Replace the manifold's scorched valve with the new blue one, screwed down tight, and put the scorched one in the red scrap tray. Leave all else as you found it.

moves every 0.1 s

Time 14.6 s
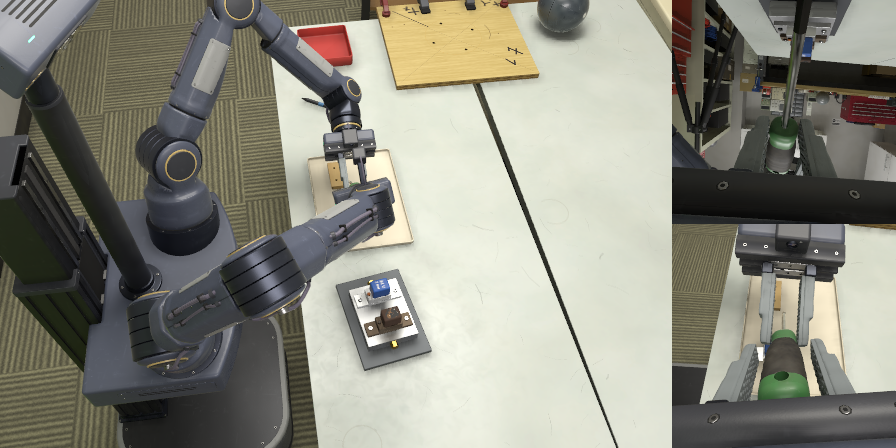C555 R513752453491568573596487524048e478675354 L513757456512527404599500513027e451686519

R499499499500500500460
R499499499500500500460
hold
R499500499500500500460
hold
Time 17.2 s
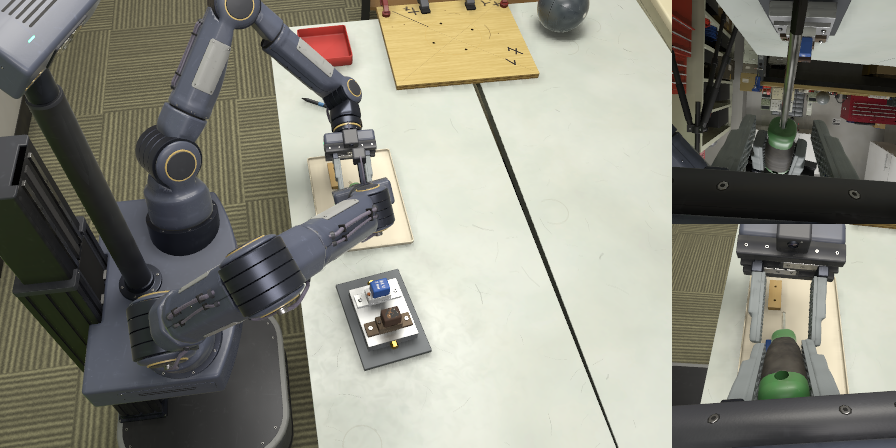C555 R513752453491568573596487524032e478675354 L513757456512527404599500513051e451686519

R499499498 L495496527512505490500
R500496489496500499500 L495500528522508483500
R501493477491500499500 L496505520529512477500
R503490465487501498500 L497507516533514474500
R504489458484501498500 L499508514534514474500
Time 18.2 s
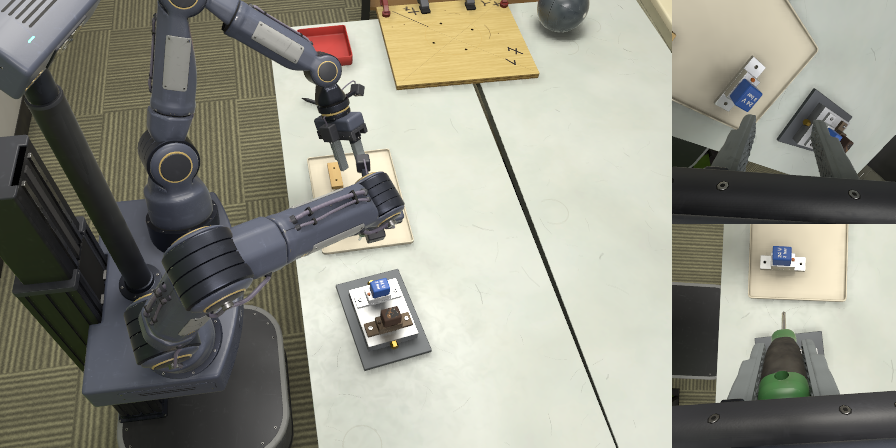C555 R517744421496593538596493526032e461665351 L513762475532586460564449443051e430667504

R505496451481500498500 L503503511533513475500
R505500457483501498500 L502502509529512482500
R503503466486501498500 L500501506525511490500
R502505470488500499500 L500501507524510493500
R502506472489500499500 L500501506523509496500
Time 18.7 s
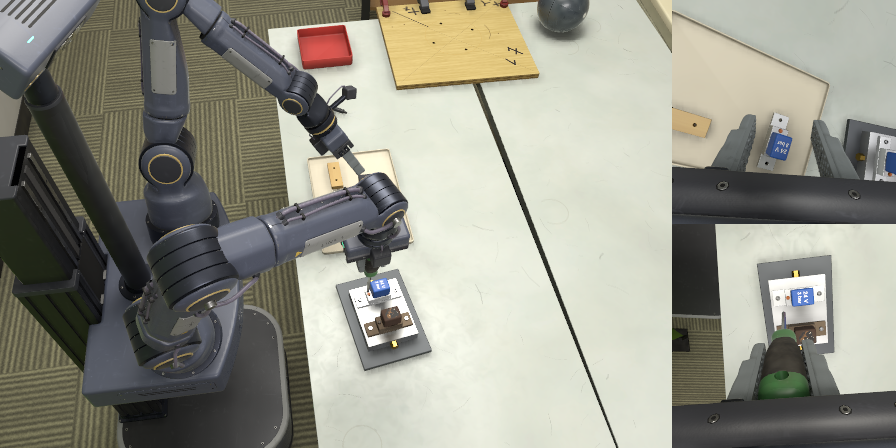C555 R519745400499599511596498527032e458664351 L514764480552585494535472410051e425663496

R502507473489500499500 L499501506522509498500
R501505482493500499500 L500500505515506499500
R500502492 L499499503507502500500
hold
hold
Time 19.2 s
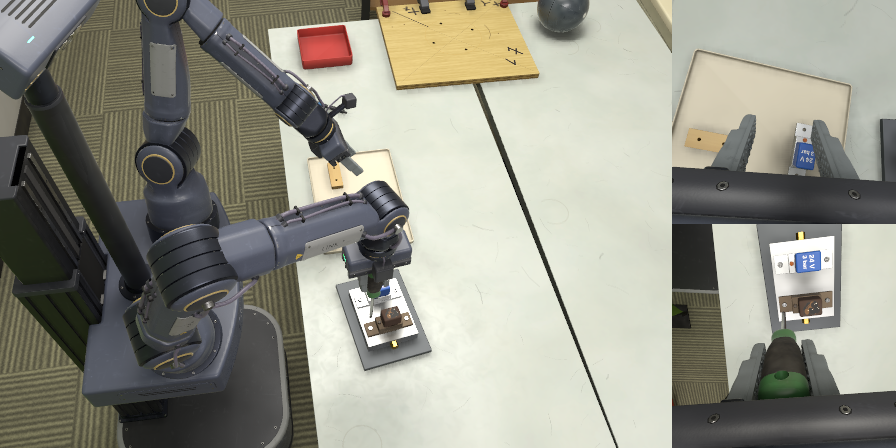C555 R520747392500600501596500527032e458664351 L514764481554584508526492404051e427662493

R500512501499500500500
R500524501
R500527501 L500500500
R500521500
R500515500
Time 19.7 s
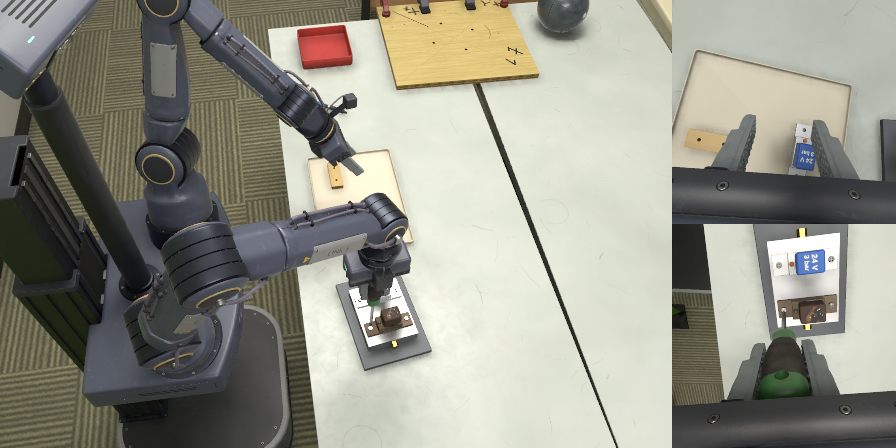C555 R521757393500600499596500527032e462665353 L514764481554584508527492404051e427662493

R499510499
R499505499
hold
hold
R499502500500478500500
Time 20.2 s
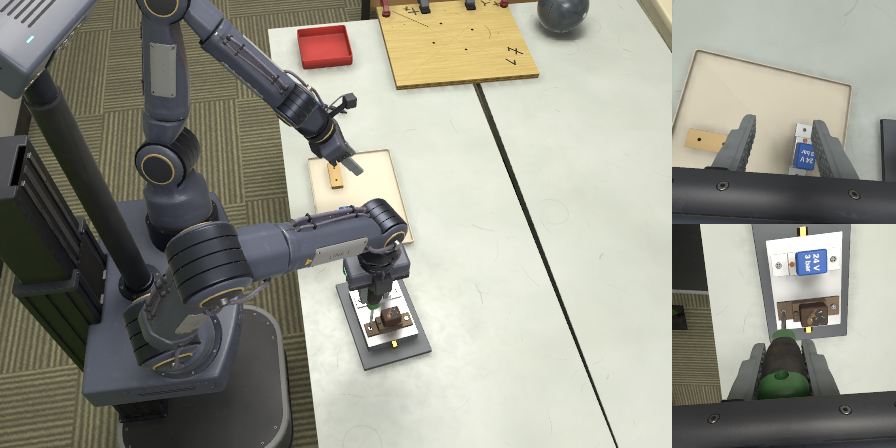C555 R521759393500600500596500527032e463665353 L514764481554584508527492404051e427662493

R499502500500455500500
R499502500500444500500
R499502499500444500500
R499502499500444500500e506505489
R498502499500444500500
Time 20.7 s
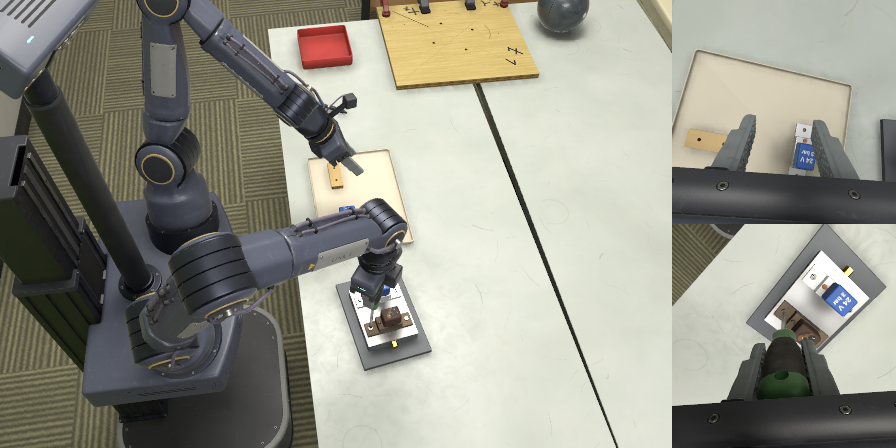C555 R520759393500600500539500592032e464667349 L514764481554584508527492404051e427662493

R499502499500444500500
R499502499499443500500
R499502499499444500500
R499502499500443500500
R499502499500443500500
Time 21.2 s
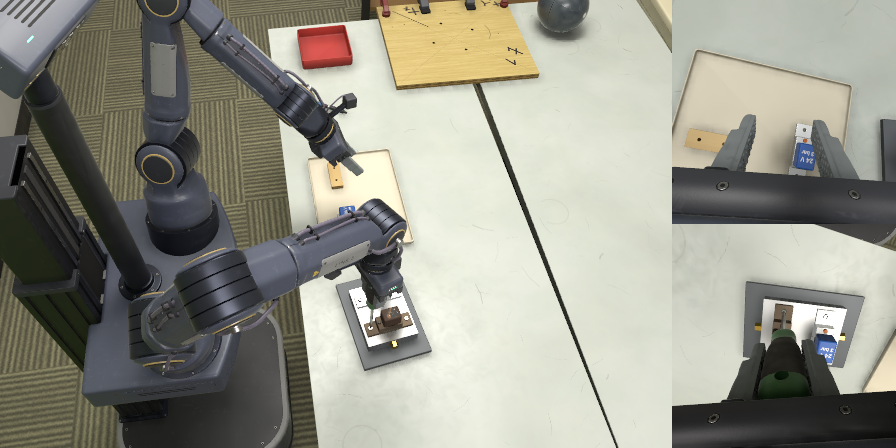C555 R520759393500600500443500582032e466669345 L514764481554584508527492404051e427662493

R499502499499444500500
R499502499499444500500
R499502498500444500500e507508490
R499502498500445500500
R500502499499444500500
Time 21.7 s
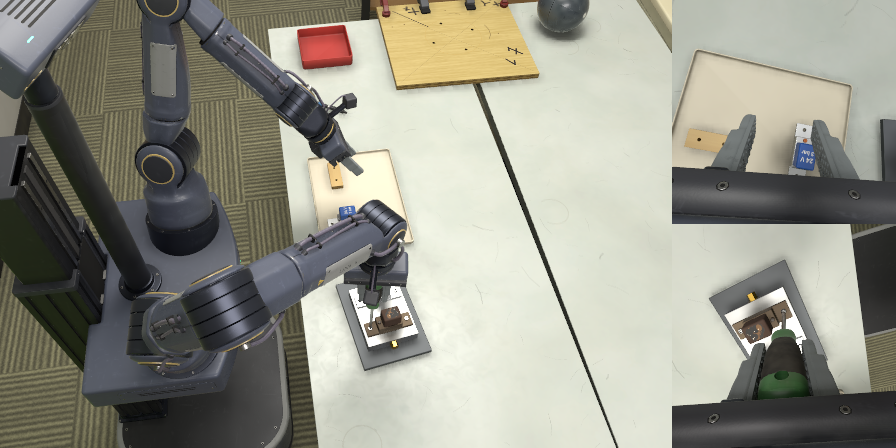C555 R520759392500600500400500496032e468672341 L514764481554584508527492404051e427662493

R500502499499444500500
R500502499499445500500
R500502499500444500500
R500502499500443500500
R500502499500444500500e509512489
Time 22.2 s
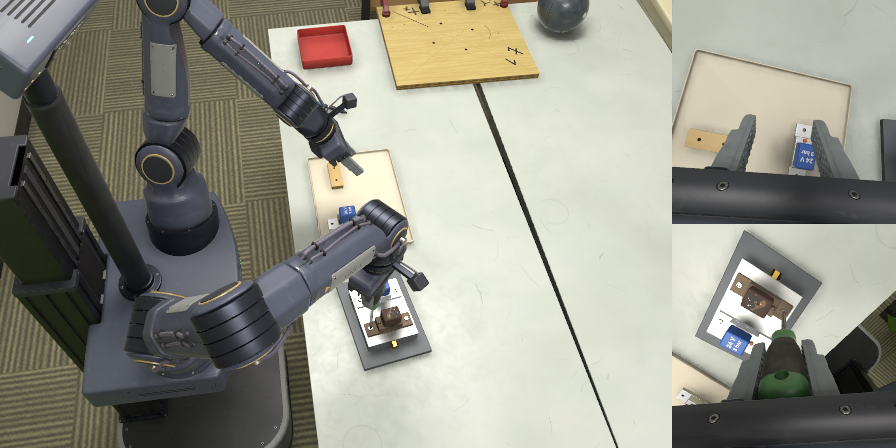C555 R521759392500600500449500414032e472676337 L514764481554584508527492404051e427662493

R499501499500448500500
R499501499500467500500
R499501499500486500500
hold
hold
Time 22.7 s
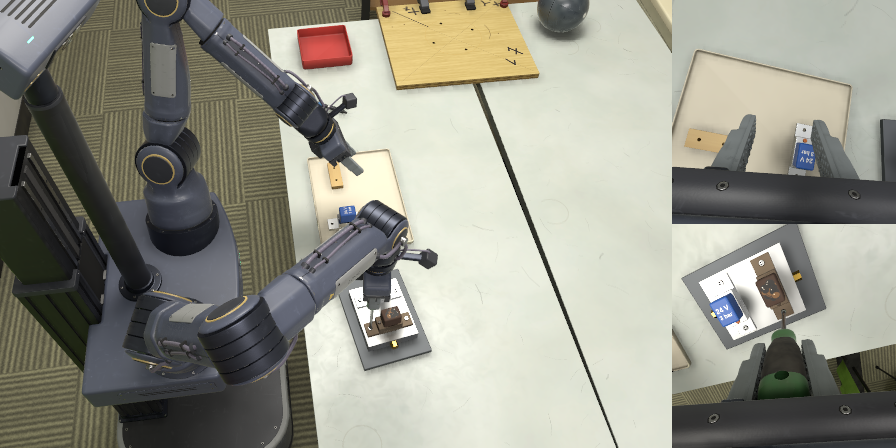C555 R521759392500600500497500400032e474679334 L514764481554584508527492404051e427662493

R499498500
R499495500499503500500
R499494499499521499500
R499496499500541499500
R498498500500553499500
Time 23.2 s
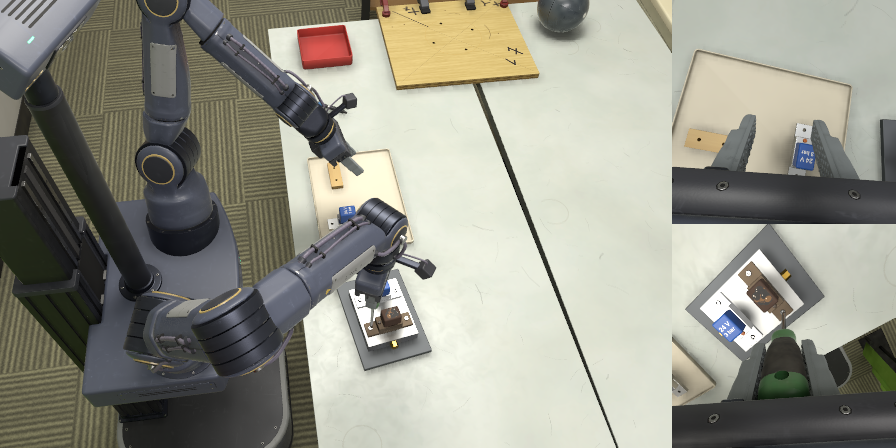C555 R521758392500600500459500409032e472676335 L514764481554584508527492404051e427662493

R498499500500554500500
R499499500500555500500
R499499500500554500500
R498499500500553499500
R499499500500554499500
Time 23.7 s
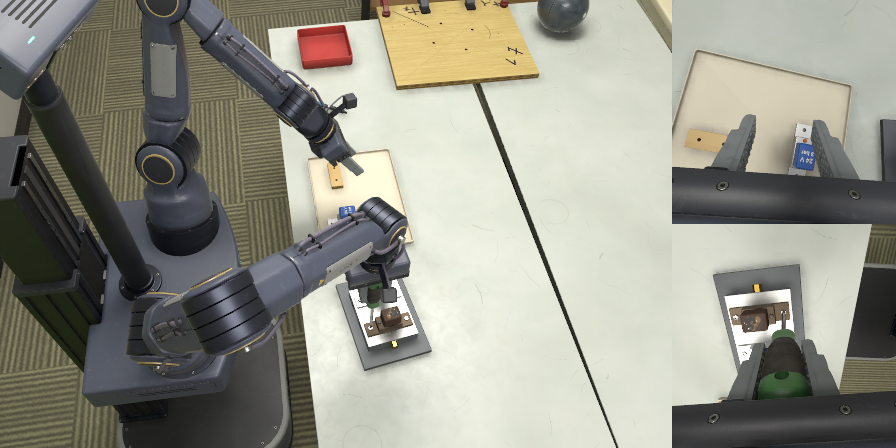C555 R520758392500600499401500483032e468672340 L514764481554584508527492404051e427662493

R499499500500555500500e497496505
R499499500500555500500
R499500500500554500500
R499499501500555499500
R499499501500555499500
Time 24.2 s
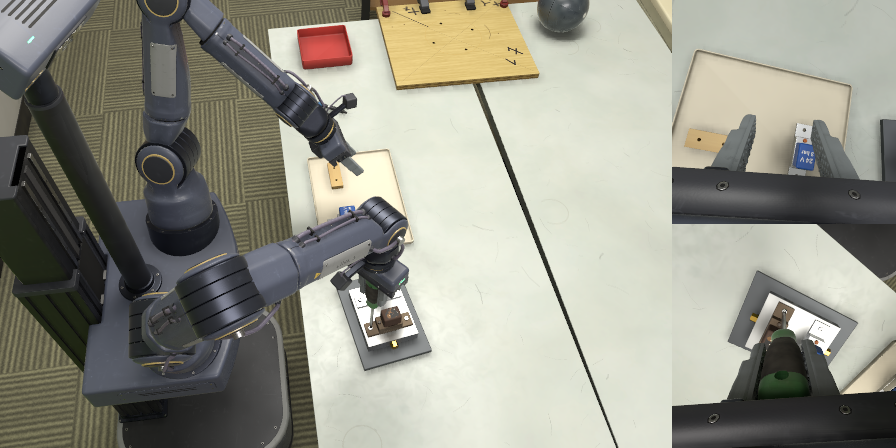C555 R520758393500600499432501573032e466670344 L514764481554584508527492404051e427662493

R499499500500553499500
R499499500501553500500
R499499500501555500500
R499499501500555499500
R499499501500555499500
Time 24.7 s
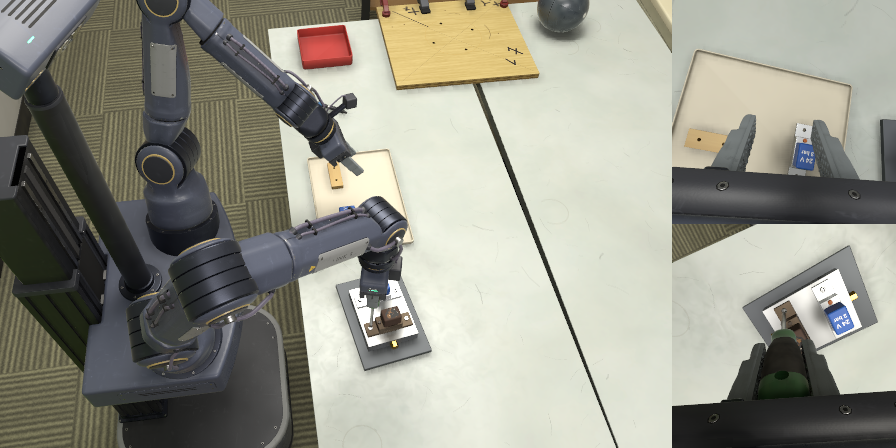C555 R520758393500600499522501598032e464667348 L514764481554584508527492404051e427662493

R499499500500554500500
R500499499500554500500
R500499500500554500500e499498505
R500499500500554499500
R500500499500554499500
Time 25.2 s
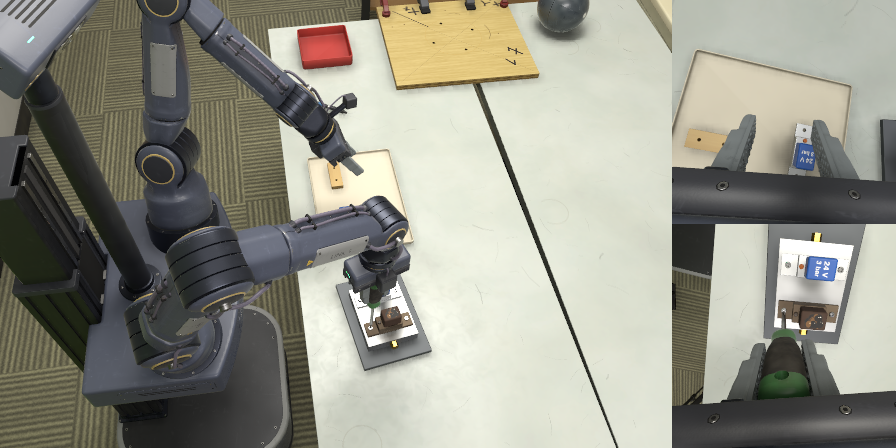C555 R521758393500600499593500536032e463666352 L514764481554584508527492404051e427662493

R499500500500551499500
R499503500500533500500
R499505500500509500500
R499505499500481500500
R499502500500458500500
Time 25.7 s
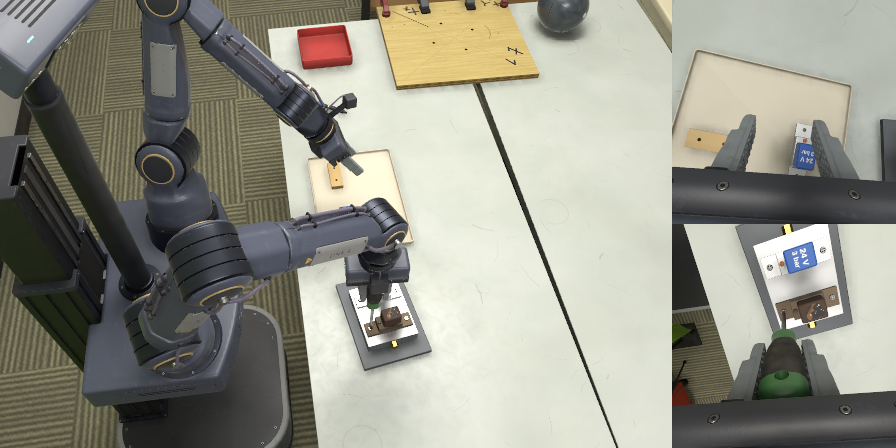C555 R521759393500600499599500517032e463665354 L514764481554584508527492404051e427662493

R499502499500447500500
R499502499500445500500
R498502499500444500500
R499502499500445500500
R499502499500445500500e506506490
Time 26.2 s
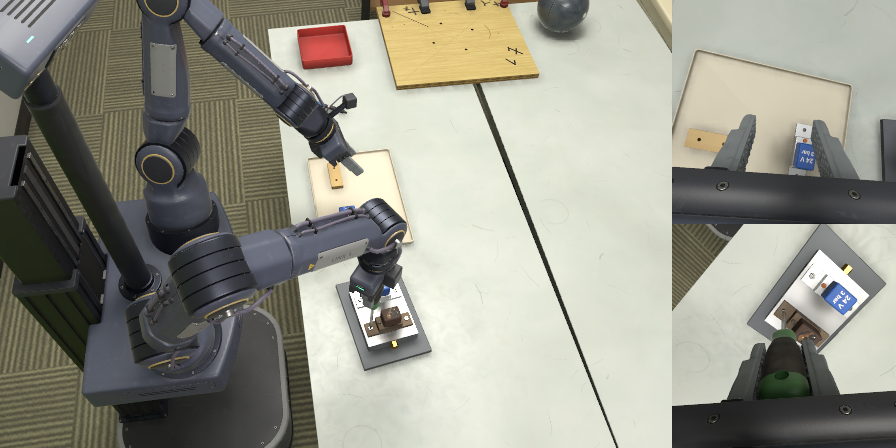C555 R520759393500600500542500591032e464667350 L514764481554584508527492404051e427662493

R499502499500444500500
R499502499500443500500
R499502499499445500500
R499502499499446500500
R499502499500444500500
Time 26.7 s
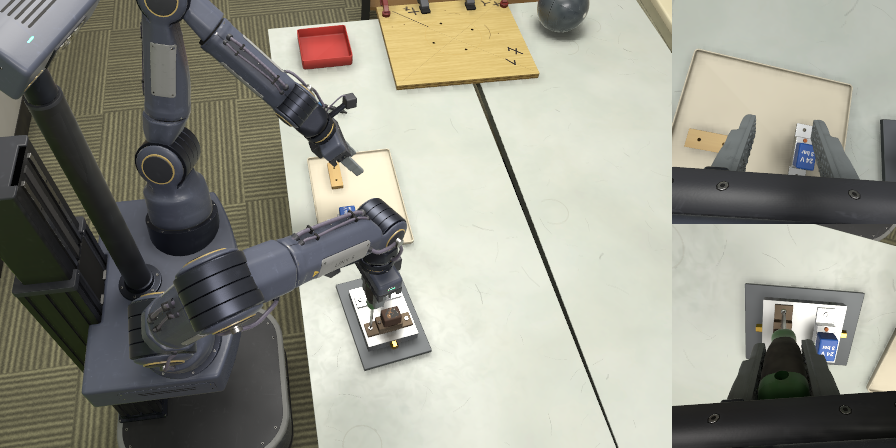C555 R520759393500600500447500585032e466669346 L514764481554584508527492404051e427662493

R499502499500444500500
R499502499499445500500
R499502499499445500500
R500502498500444500500e508508489
R500502498500444500500
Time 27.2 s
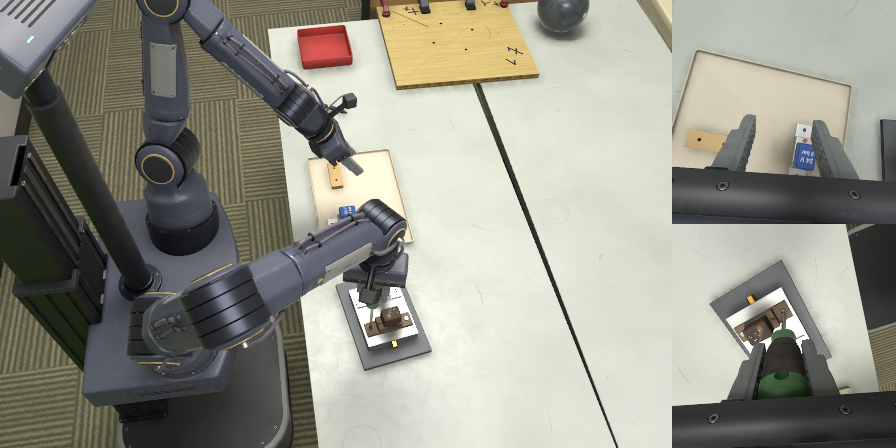C555 R520759392500600500400500503032e468672341 L514764481554584508527492404051e427662493

R500502499500445500500
R500502499499445500500
R500502499499444500500
R500502499500444500500
R500502499500445500500
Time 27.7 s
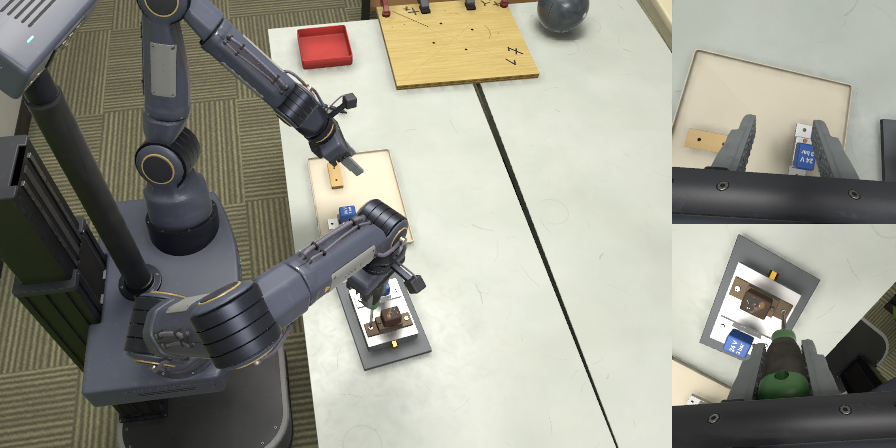C555 R521759392500600500442500419032e471675337 L514764481554584508527492404051e427662493

R500502499500445500500e508512489
R500501499500448500500
R499498499500467500500
R499495499500490499500
R499494500499519499500
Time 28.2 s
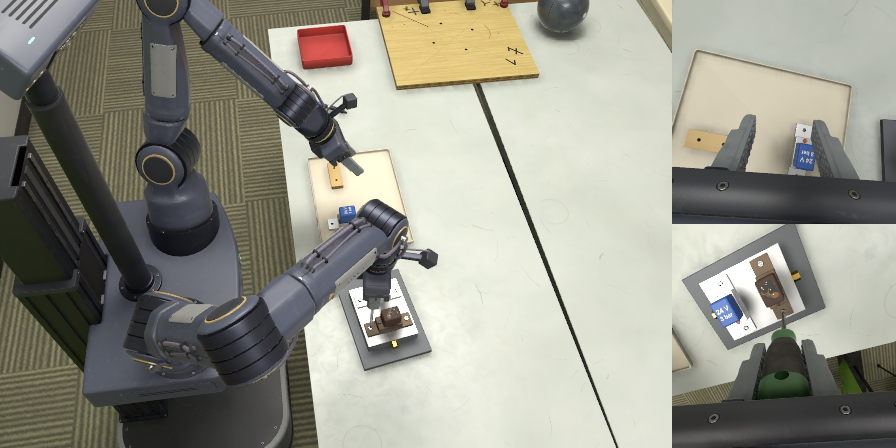C555 R521758392500600500492500400032e473679334 L514764481554584508527492404051e427662493

R499496500500541499500
R499499500500551500500
R498500499500555500500
R499499500500554500500
R499498500500553499500
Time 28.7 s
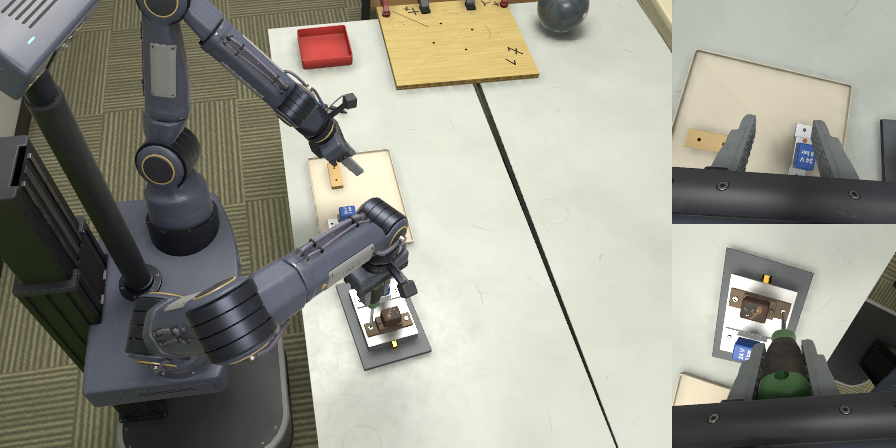C555 R521758392500600500415500447032e470674338 L514764481554584508527492404051e427662493

R498499500500553500500
R498499500500554500500e497495506
R499499501500554500500
R499499500500554499500
R499499500500554499500
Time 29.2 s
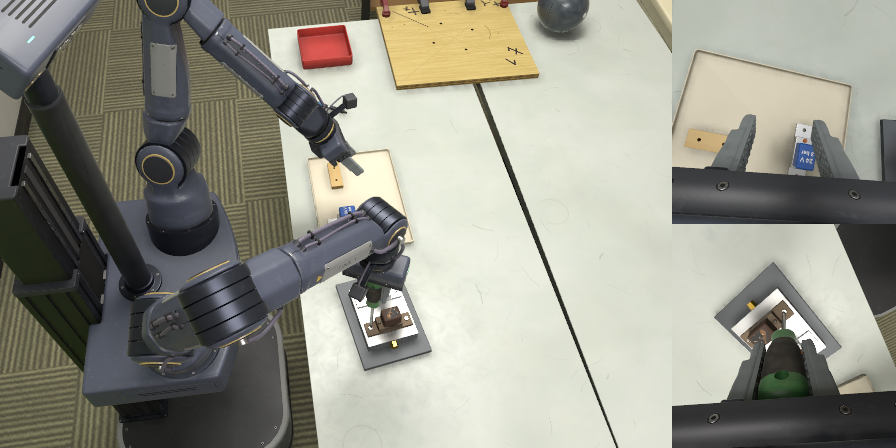C555 R520757392500600499409500540032e467671342 L514764481554584508527492404051e427662493

R499499500500555500500
R499499501500555500500
R499499501500553499500
R499499500500554499500
R499499500501554500500
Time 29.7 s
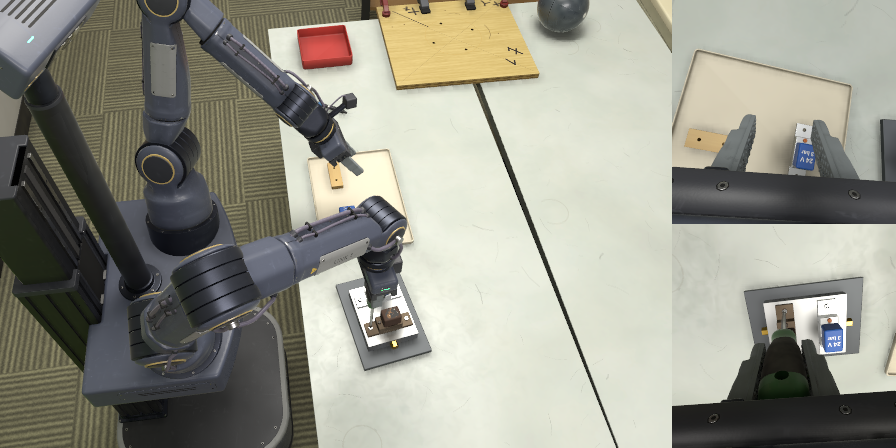C555 R520757393500600499484501599032e465668347 L514764481554584508527492404051e427662493

R500499500501554500500
R500499500500554499500e499498505
R499499500500554499500
R499500500500554500500
R499499500500555500500
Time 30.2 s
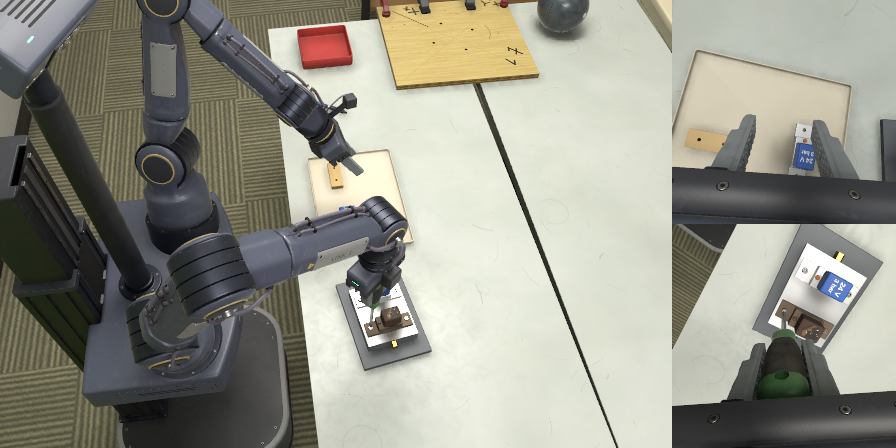C555 R521758393500600499573501569032e463666350 L514764481554584508527492404051e427662493

R500499500500554499500
R500499500500555499500
R499499499500550500500
R499499499500531500500
R499499500500512499500
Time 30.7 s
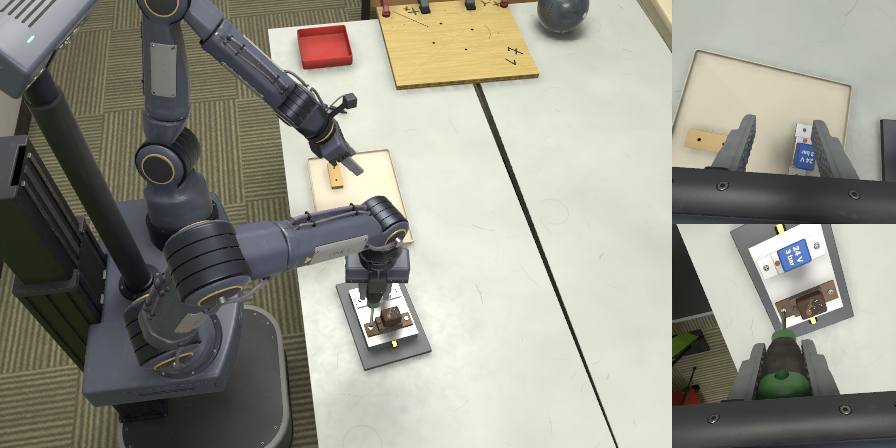C555 R521757393500600499600500498032e462665354 L514764481554584508527492404051e427662493

hold
R499499500500500500500
R499500499
R499503499
R499506500500497500500
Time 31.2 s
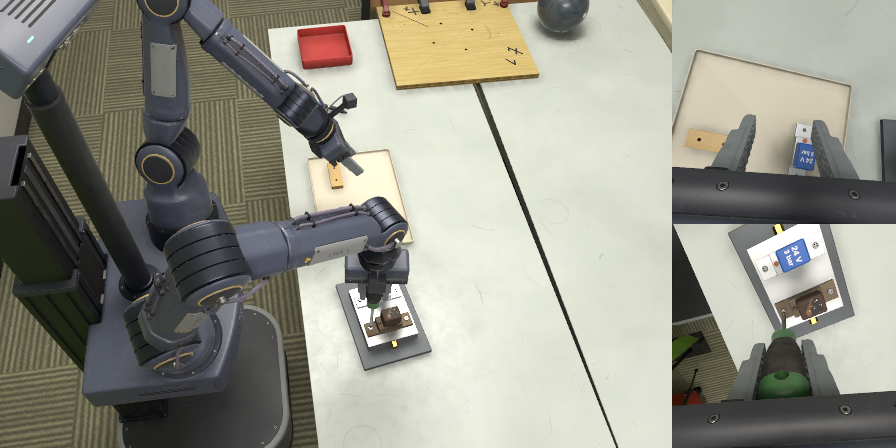C555 R521758393500600499600500498032e462665354 L514764481554584508527492404051e427662493

R499504500500479500500
R499502500500458500500
R499502499500447500500
R499502499500445500500
R499502499500445500500
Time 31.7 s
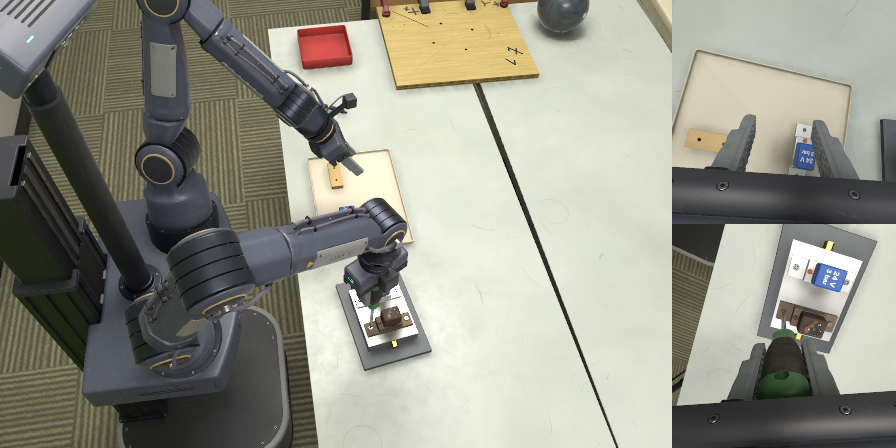C555 R520759393500600500573500568032e463666351 L514764481554584508527492404051e427662493

R499502500500444500500e506506490
R499502499500445500500
R499502499500446500500
R499502499500445500500
R499502500499444500500
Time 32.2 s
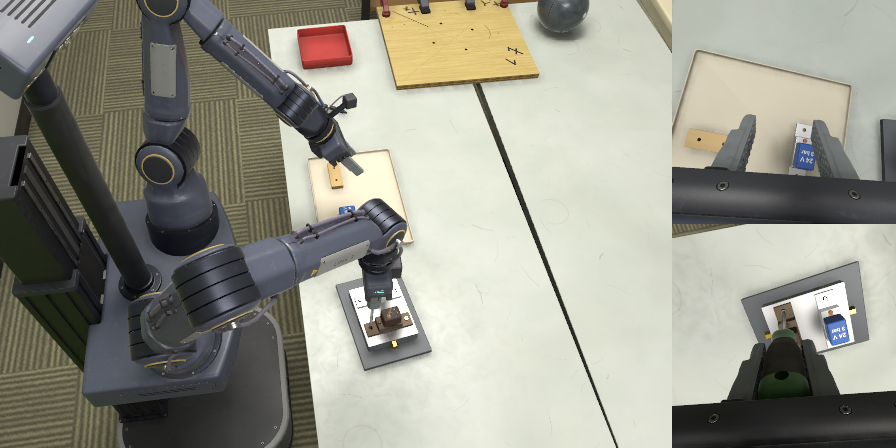C555 R520759393500600500483500599032e465668347 L514764481554584508527492404051e427662493

R499502499499446500500
R499502499500446500500
R499502498500445500500
R499502499499445500500
R499502499499445500500e508508490
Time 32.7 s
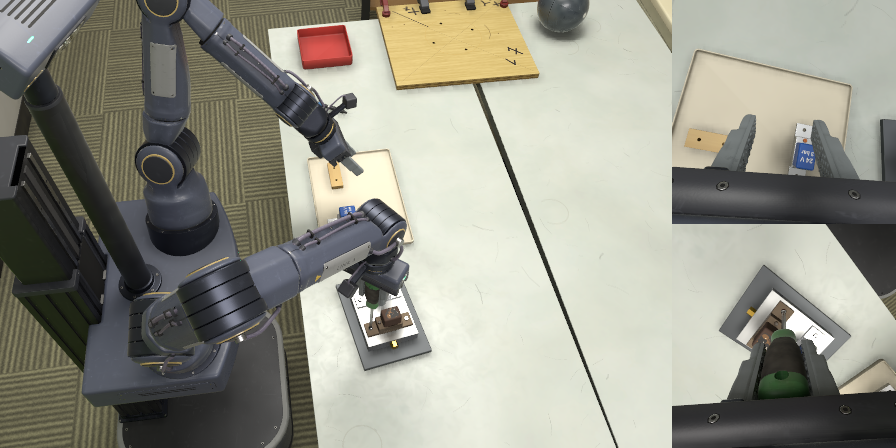C555 R520759393500600500409500541032e467670343 L514764481554584508527492404051e427662493

R500502499499444500500
R500502498500446501500
R500502499500445500500
R499502499500445500500
R499502499499444500500
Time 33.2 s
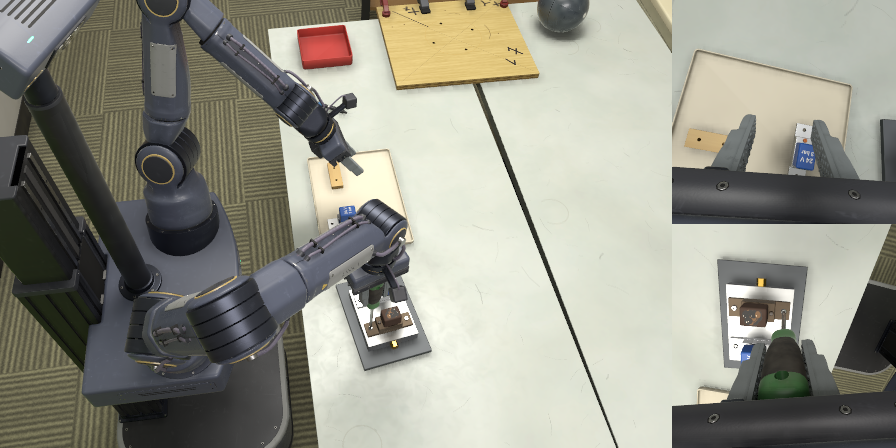C555 R520759392500600500415500448032e470674338 L514764481554584508527492404051e427662493

R500502499500445500500
R500502499500444500500
R500502499500444500500e510512489
R500501500499448500500
R500498499500467500500
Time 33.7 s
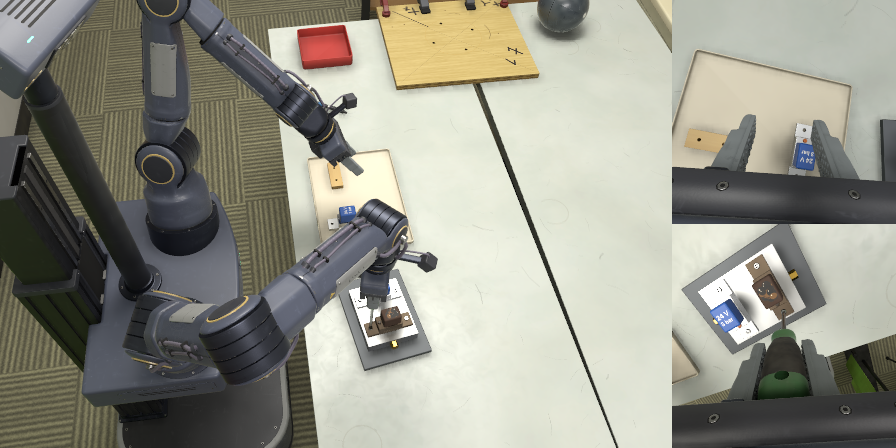C555 R521759393500600500492499400032e474679334 L514764481554584508527492404051e427662493

R499495499500491500500
R499494499500519499500
R498496500499541499500
R498499500500552500500
R499499500500555500500
